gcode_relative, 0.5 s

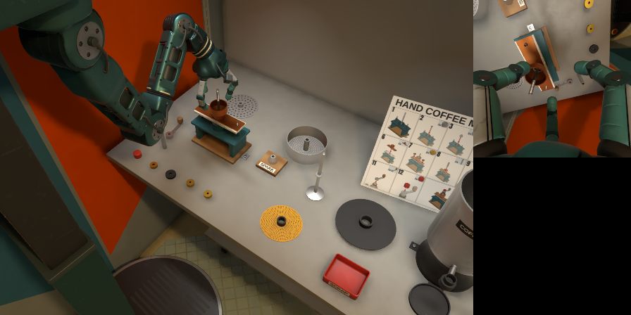R 456 57 1021, 0 0 -100, -72 69 0, 73, tips 0 -45 152, 39 23 152, -39 22 152. Base. Camera -157 -611 1774, 48 45 -75, 67 -74 -2

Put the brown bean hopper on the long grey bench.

G91 G1 X47.6 Y30.7 Z-51.7 A-0.2 B-0.2 C5.7 S73.6
